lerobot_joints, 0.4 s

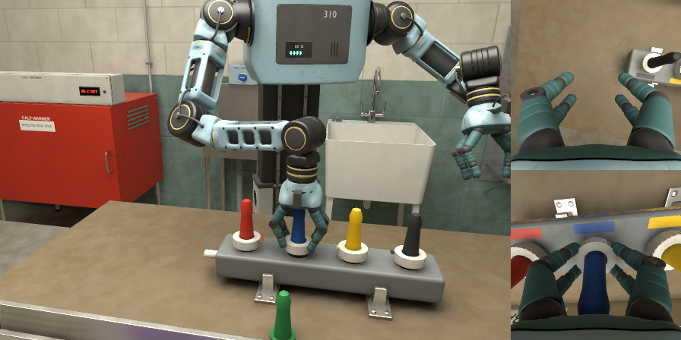R joints 23 21 -44 96 -149 98 160, 425 -116 106, 0 -1 -100, 44 90 0, 41, tips 19 -29 131, 19 28 131, -19 28 131, -19 -28 131. L joints 18 53 -25 123 -137 85 -63, 481 260 251, 42 -4 -90, -22 -97 -6, 60, tips 19 38 131, 19 -38 131, -19 -38 131, -19 38 131. Torso joints 913. Base. Camera 1101 -337 493, -93 18 -32, 19 98 0
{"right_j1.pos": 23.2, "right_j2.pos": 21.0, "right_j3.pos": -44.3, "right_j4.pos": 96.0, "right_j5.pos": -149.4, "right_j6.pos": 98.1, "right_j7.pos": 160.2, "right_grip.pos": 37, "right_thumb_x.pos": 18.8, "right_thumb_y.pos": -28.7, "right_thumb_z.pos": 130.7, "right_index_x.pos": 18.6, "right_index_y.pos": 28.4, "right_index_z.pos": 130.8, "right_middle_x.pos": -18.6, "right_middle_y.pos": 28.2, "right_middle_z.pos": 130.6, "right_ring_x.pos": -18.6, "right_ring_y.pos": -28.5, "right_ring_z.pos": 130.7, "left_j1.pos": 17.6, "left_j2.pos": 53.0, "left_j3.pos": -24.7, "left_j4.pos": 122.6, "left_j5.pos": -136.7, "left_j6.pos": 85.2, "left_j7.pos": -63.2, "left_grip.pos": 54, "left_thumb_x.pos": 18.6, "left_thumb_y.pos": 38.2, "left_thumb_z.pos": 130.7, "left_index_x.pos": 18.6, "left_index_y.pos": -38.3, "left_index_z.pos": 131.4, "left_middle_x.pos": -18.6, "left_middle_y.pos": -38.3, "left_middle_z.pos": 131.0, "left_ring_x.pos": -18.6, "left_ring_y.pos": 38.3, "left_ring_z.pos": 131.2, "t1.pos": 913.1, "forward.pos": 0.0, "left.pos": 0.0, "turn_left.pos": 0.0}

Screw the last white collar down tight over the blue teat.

{"right_j1.pos": 21.9, "right_j2.pos": 19.7, "right_j3.pos": -42.4, "right_j4.pos": 95.9, "right_j5.pos": -151.1, "right_j6.pos": 99.0, "right_j7.pos": 168.3, "right_grip.pos": 23, "right_thumb_x.pos": 18.3, "right_thumb_y.pos": -23.2, "right_thumb_z.pos": 130.2, "right_index_x.pos": 19.6, "right_index_y.pos": 17.8, "right_index_z.pos": 128.8, "right_middle_x.pos": -17.6, "right_middle_y.pos": 17.6, "right_middle_z.pos": 128.7, "right_ring_x.pos": -17.6, "right_ring_y.pos": -18.1, "right_ring_z.pos": 128.7, "left_j1.pos": 17.6, "left_j2.pos": 52.9, "left_j3.pos": -24.7, "left_j4.pos": 122.6, "left_j5.pos": -136.7, "left_j6.pos": 85.2, "left_j7.pos": -63.2, "left_grip.pos": 54, "left_thumb_x.pos": 18.6, "left_thumb_y.pos": 38.0, "left_thumb_z.pos": 130.7, "left_index_x.pos": 18.6, "left_index_y.pos": -38.6, "left_index_z.pos": 131.3, "left_middle_x.pos": -18.6, "left_middle_y.pos": -39.2, "left_middle_z.pos": 130.9, "left_ring_x.pos": -18.6, "left_ring_y.pos": 39.1, "left_ring_z.pos": 130.9, "t1.pos": 913.2, "forward.pos": 0.0, "left.pos": 0.0, "turn_left.pos": 0.0}
